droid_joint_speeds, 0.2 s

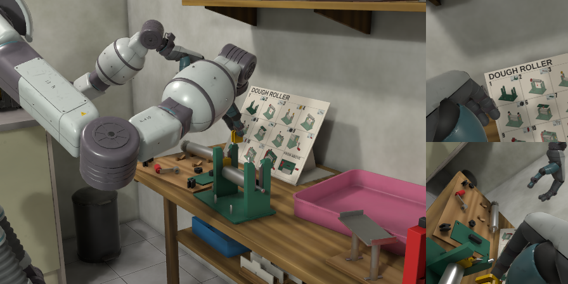R joints 48 51 -30 105 87 -71 -65, 666 -237 1047, 36 6 -93, -2 100 5, 4, tips 22 39 153, 24 71 155, 9 56 79. L joints 44 33 -22 117 24 -89 59, 721 205 1098, 21 -28 -94, -93 -36 -10, 72, tips 21 -12 153, 29 -104 154, 6 -105 154. Torso joints 548. Camera 60 -1564 1433, 36 89 -28, 93 -38 -1

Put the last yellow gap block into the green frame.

[0.00, 0.12, 0.12, -0.41, 0.36, -0.19, -0.67, 1.00, 0.000, 0.000, 0.000, 0.000, 0.000, 0.000, 0.000, 0.000, 0.000, 0.00, 0.00, 0.00, 0.00, 0.00, 0.00, 0.00, 0.39, 0.000, 0.000, 0.000, 0.000, 0.000, 0.000, 0.000, 0.000, 0.000, 0.000]
